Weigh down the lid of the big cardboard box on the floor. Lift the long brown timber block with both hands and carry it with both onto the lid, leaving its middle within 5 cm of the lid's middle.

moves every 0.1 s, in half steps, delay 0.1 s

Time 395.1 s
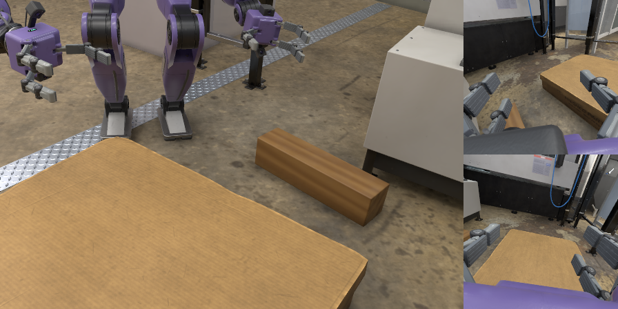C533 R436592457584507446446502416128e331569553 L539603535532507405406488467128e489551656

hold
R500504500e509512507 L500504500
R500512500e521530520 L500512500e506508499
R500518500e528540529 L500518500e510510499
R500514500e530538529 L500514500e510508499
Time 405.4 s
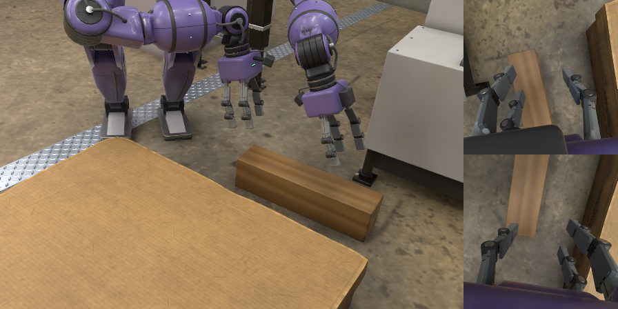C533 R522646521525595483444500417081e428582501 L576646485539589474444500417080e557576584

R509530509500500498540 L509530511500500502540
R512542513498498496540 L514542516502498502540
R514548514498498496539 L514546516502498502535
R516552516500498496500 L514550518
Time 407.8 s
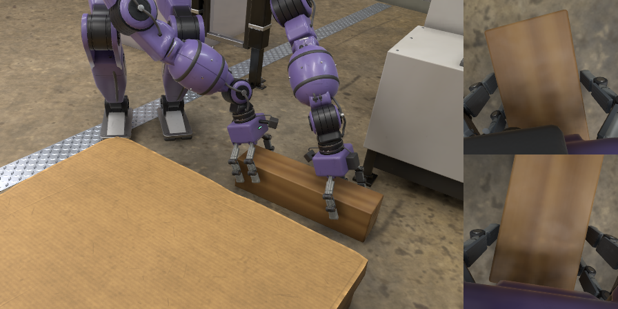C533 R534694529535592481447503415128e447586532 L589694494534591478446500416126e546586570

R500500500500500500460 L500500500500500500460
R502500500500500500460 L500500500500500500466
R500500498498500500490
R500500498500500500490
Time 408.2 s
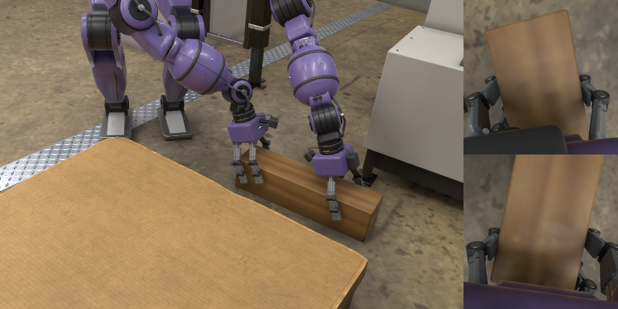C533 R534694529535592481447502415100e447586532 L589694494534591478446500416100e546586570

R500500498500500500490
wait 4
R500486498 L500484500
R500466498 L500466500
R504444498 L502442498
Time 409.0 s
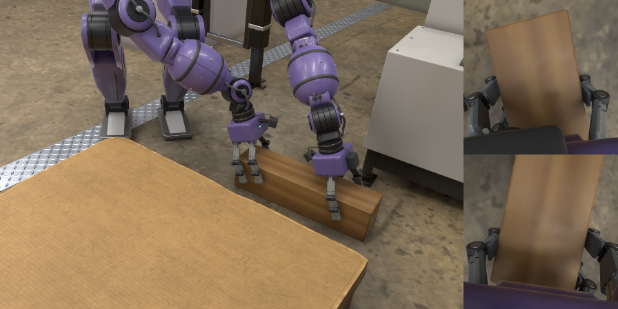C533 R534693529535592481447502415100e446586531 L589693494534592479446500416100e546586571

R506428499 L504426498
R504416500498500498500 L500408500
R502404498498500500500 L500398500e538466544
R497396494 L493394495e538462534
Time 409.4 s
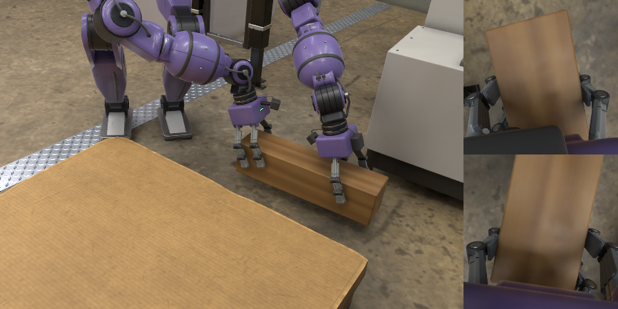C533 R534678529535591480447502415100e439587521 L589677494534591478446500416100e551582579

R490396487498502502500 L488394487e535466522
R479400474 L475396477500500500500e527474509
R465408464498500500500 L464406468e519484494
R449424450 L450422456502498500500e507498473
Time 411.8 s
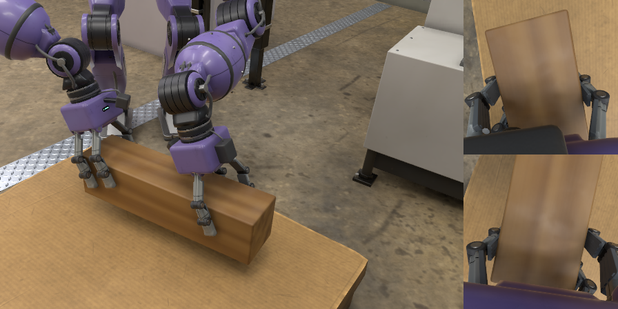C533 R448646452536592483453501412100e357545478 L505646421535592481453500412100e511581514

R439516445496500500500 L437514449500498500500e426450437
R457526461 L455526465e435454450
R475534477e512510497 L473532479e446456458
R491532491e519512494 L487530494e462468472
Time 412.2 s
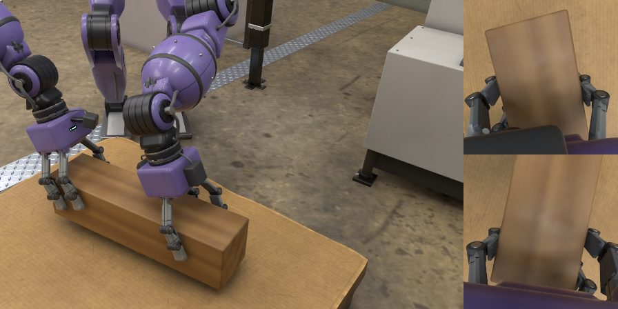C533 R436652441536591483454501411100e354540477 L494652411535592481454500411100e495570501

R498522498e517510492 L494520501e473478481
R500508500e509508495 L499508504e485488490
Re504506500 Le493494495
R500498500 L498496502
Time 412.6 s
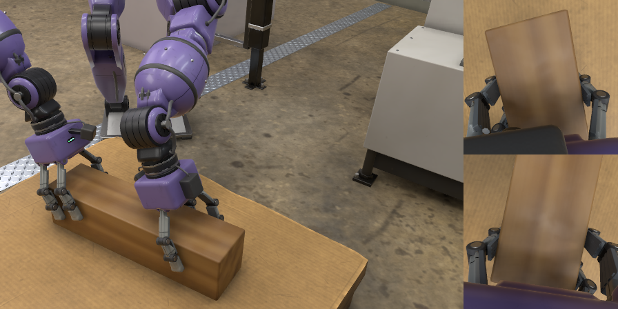C533 R435657441537591482454501411100e357542476 L493657410535592481454500411100e488565497

hold
hold
R500504500 L498500502e495498495
R500508500e507506495 L498504502e491492491
Re507506495 L498506502e495496495
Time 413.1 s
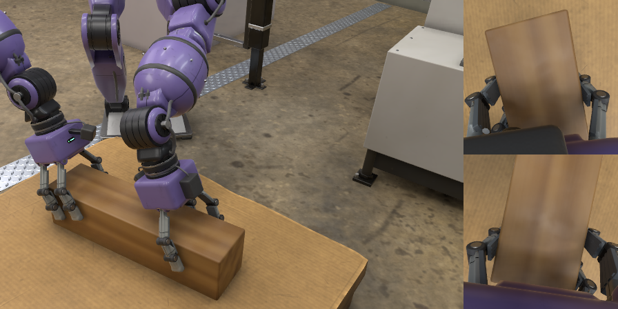C533 R435657441537591483454501411100e357542476 L493657410536592481454500411100e488564496

L498504502500500500500e498502496
Le498502498
Le500502498
R500506500498500502500
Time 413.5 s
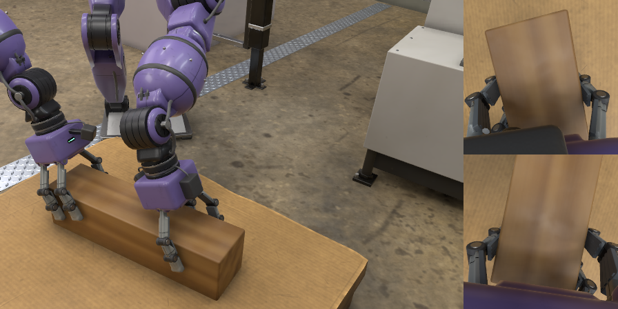C533 R435657441537591482454501411100e358541475 L493657410536592481454500411100e487563496

hold
hold
R500496500500500500500 L498494500
hold
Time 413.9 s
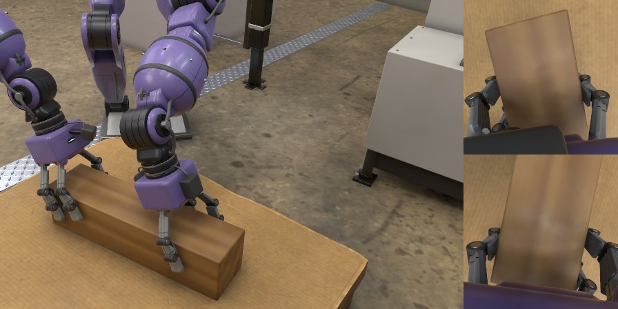C533 R435657440536591482454501411100e358541475 L493657410536592481454500411100e488563496

hold
hold
R500494500 L498492500
hold
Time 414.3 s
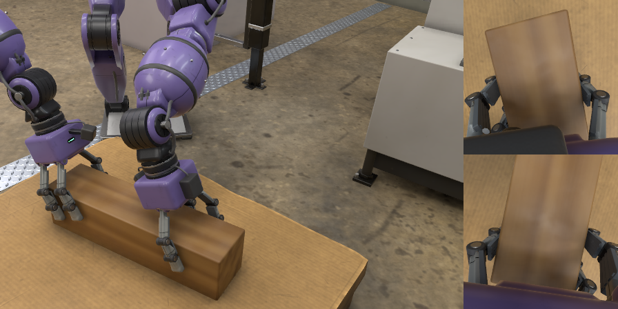C533 R435657440537591482454501411100e358541475 L493657410536592482454500411100e488564496

hold
hold
R500494500500500500528 L498492500500500500528
R500498500 L500498500
hold
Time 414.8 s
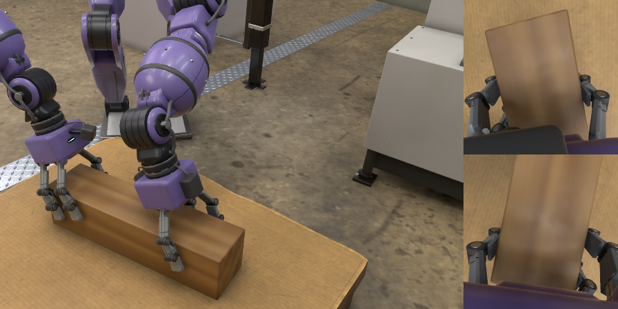C533 R435657441537591482455501411100e358541475 L493657411536592482454500411100e488565497

hold
hold
hold
hold
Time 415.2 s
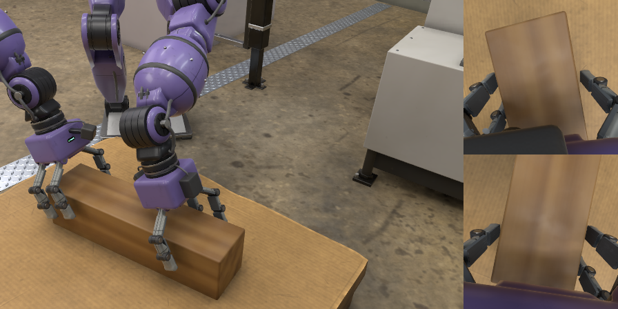C533 R435657440537591482454501411128e358540475 L493657410536592481454500411128e488564496

R496490502498502502500 L496492502
R491472505 L491474505
R485448508 L485448510
R482426514 L484426516
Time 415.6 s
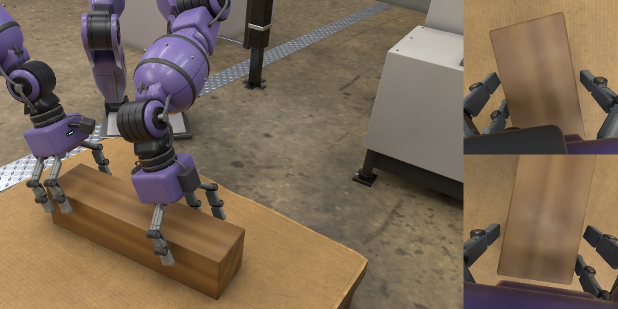C533 R434652441535592481453500411128e356539476 L491652411536592482454500411128e490567498

R479412525 L485412526
R478408537 L489408538
R481412545 L496414547
R484420548502498500500 L498422553
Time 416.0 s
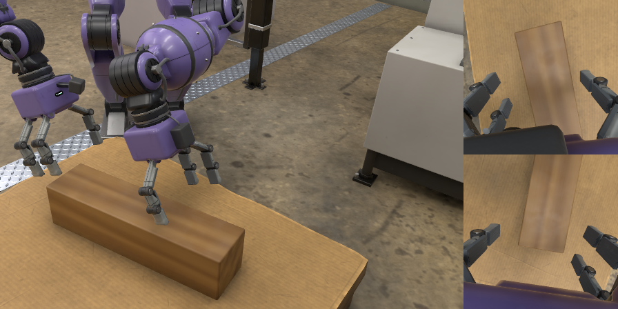C533 R430633447536591480453499412128e345527479 L488633418535592481454499411128e498575507

R486436546 L502434548e529518525
R489450538 L501448540e524510515
R493468525 L501470526
R497486510 L499488510
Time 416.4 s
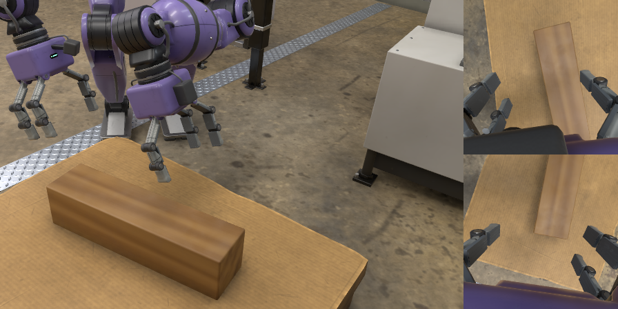C533 R427620456536591481454499411128e337517484 L488620427535592481454499411128e505580513

hold
R500502500
hold
hold
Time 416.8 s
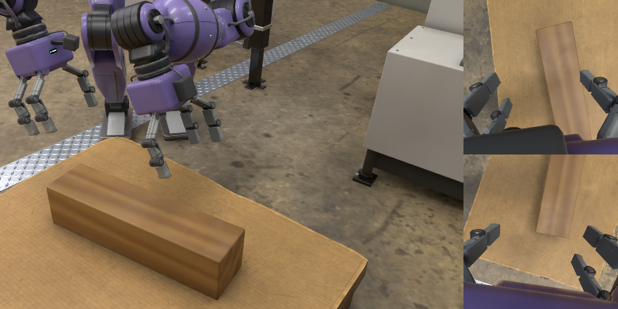C533 R426619457536592481454500411128e336515485 L488619428536592482454500411128e505580513

hold
hold
hold
hold
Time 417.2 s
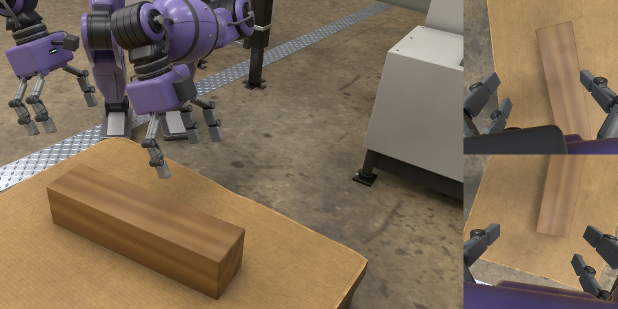C533 R426619457536592482454500411128e336515485 L488619428536592482454500411128e505580513

hold
hold
hold
hold
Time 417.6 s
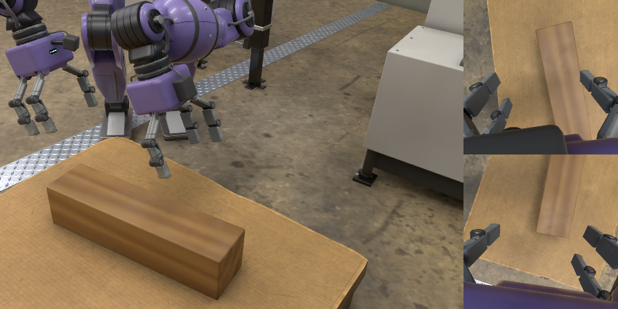C533 R426619457536592482454500411128e336515485 L488619428536592482454500411128e505580513

done
